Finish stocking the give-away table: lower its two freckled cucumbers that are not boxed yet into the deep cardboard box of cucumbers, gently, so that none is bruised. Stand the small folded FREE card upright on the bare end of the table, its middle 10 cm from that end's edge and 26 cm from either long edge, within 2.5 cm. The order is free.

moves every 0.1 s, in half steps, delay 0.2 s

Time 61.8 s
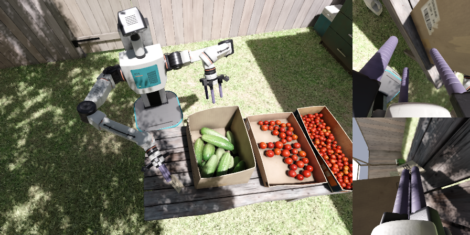C556 R470735310552533421422555471009e351699402 L540712420515587452481455413082e573699528

R435506568
R441510559
R452514549
R464516537
R477514523
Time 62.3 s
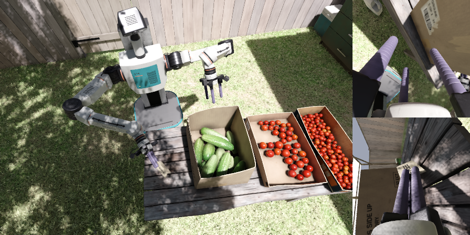C556 R452737328552533421422555470009e328698408 L540712420516587452481455413082e573699528

R488510512
R496504505
hold
hold
hold
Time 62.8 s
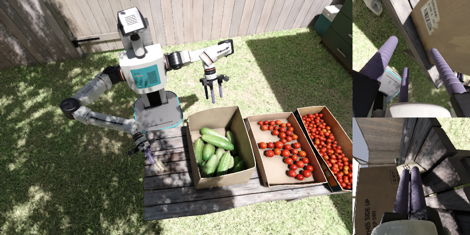C556 R448740333552533421422555471009e322700411 L540712420516587452481455413082e573699528

hold
hold
R499498497
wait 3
R499500502
R502502501
R504506500
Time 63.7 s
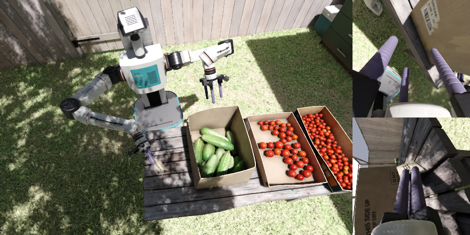C556 R448740332552533422421555471009e323700410 L540712420516587452481455413082e573699528

R503506499
R500504500
hold
hold
R497500503500500500507
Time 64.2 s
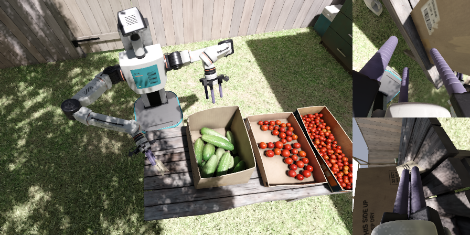C556 R449742332552533421421555471009e324701410 L540712420516587452481455413082e573699528

hold
R493502501
R493502501
R489500506
R483496514
